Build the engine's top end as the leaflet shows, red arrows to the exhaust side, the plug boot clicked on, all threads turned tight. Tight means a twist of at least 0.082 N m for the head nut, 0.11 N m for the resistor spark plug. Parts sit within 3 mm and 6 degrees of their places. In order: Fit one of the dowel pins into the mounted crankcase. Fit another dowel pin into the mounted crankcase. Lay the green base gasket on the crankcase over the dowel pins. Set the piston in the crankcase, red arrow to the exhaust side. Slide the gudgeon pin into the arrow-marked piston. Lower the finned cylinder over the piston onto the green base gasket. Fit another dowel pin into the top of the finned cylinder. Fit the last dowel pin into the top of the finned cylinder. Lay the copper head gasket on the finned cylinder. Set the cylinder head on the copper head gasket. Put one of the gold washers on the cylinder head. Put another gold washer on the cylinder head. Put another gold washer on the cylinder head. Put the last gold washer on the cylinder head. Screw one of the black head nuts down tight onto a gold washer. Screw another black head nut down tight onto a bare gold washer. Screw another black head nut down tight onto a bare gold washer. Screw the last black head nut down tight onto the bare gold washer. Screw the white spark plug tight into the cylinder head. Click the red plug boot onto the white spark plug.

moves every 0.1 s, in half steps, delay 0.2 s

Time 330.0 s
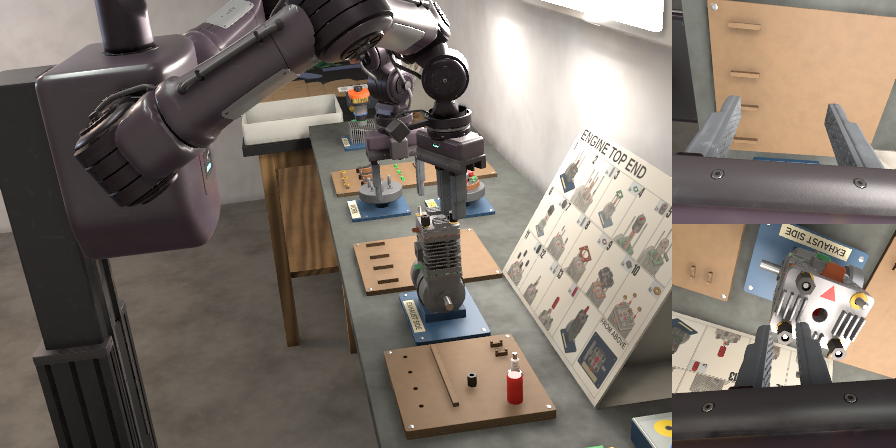C522 R535615526500600500451500587018e498526463 L519630594500600500600500508069e464534638

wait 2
R499498498500456500500
R499498498500410500500e490482513
R496498498500396500500
R496500498500396500500e485476514
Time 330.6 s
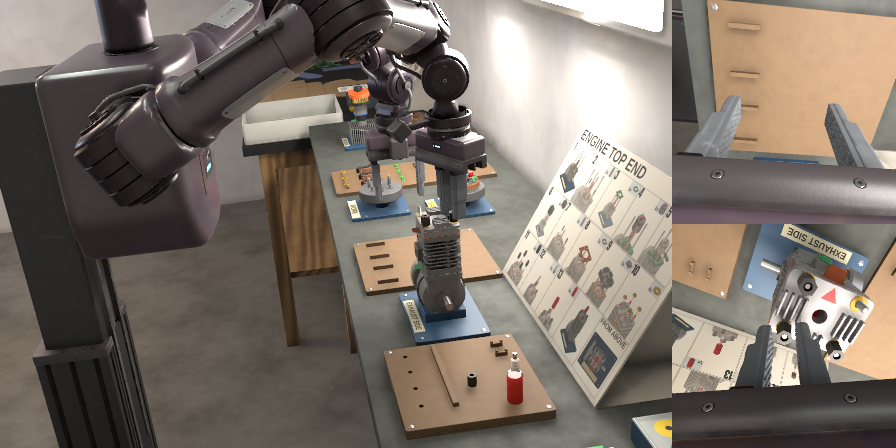C522 R535615527500600500440500580018e498525464 L519630594500600500600500508069e464534638

R498500497500394500500
R498498497500394500500
R498498497500396500500e483478518
R499500498500396500500
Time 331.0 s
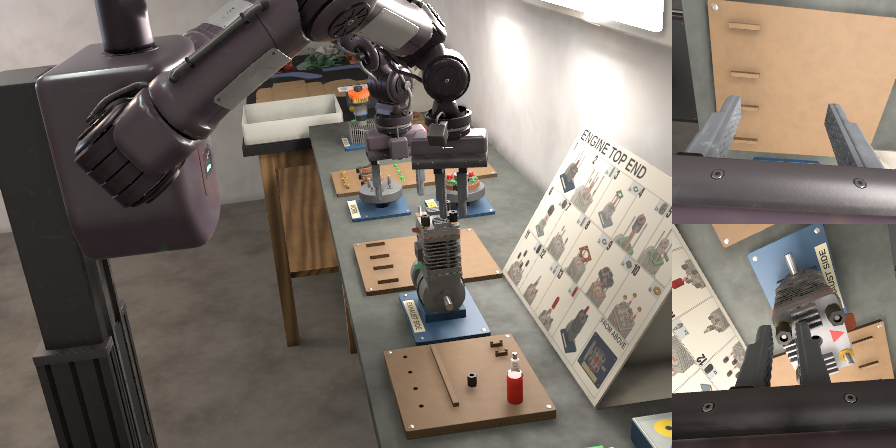C522 R535615527500600500401500512018e494519467 L519630594500600500600500508069e464534638

R499498498500396500500
R498498497500394500500e496494508
R498498497502394499500e503502500
R498500497500396500500e504504502
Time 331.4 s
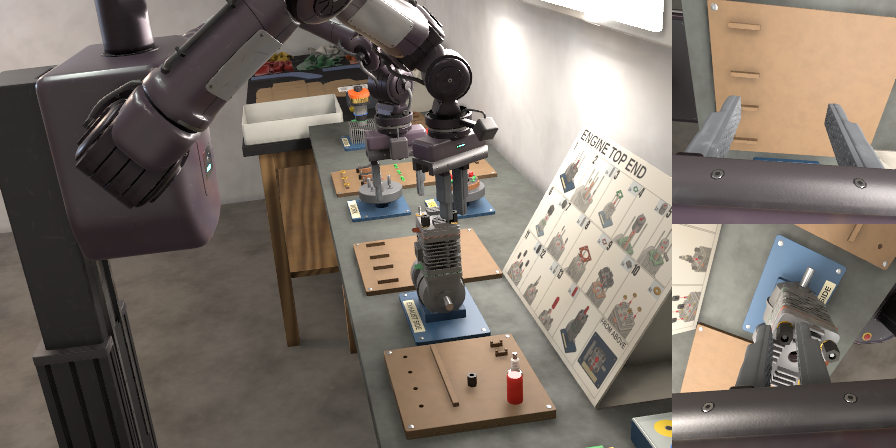C522 R535615527500600500422500437018e490514470 L519630594500600500600500508069e464534638

R498500497500396500500e500502507
R497500500500394500500e501502504
R496498498500394500500e504504502
R498498497500396500500e504506502
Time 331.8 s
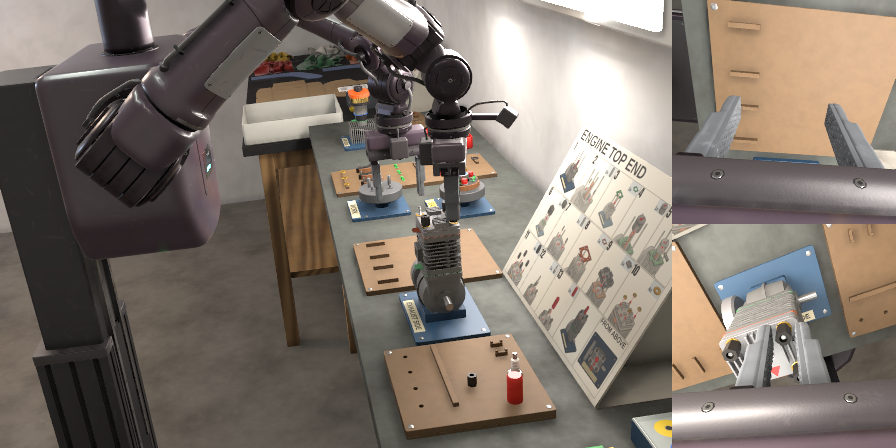C522 R535615527500600500492500400018e490514470 L519630594500600500600500508069e464534638

R499500498500396500500e499502506
R499498498500394500500e499500506
R498498497500394500500e502502503
R498500497500396500500e504504502
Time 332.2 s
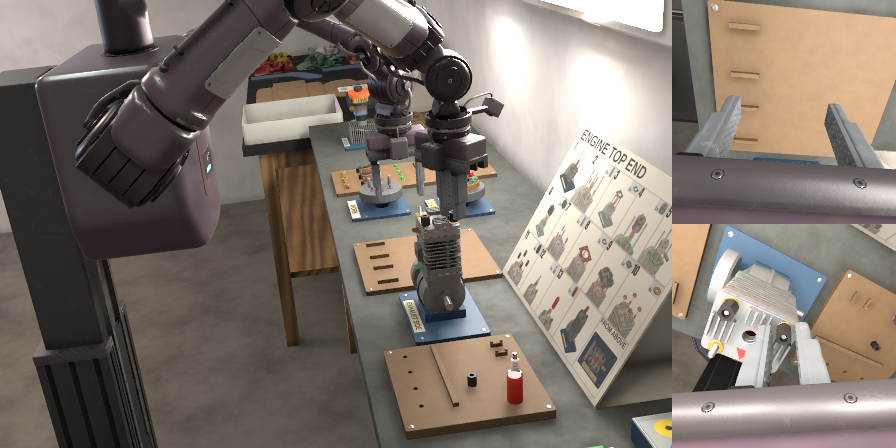C522 R535615527500600500566500425018e490514470 L519630594500600500600500508069e464534638

R498500497500396500500e502504503
R498498497500394500500e504504502
R498498497500394500500e504504502
R497500500500394500500e499500506
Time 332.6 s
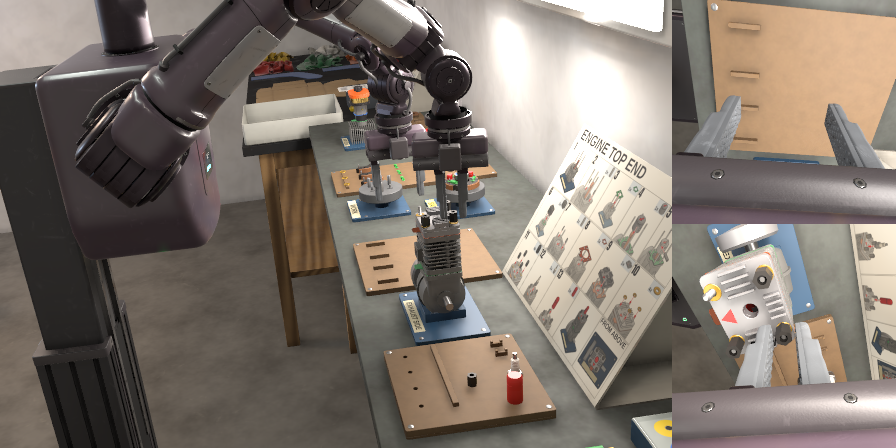C522 R535615527500600500600500496018e490514470 L519630594500600500600500508069e464534638

R497500500500396500500e500502507
R498498497500402500500
R498498497500440500500
R498498497500480500500
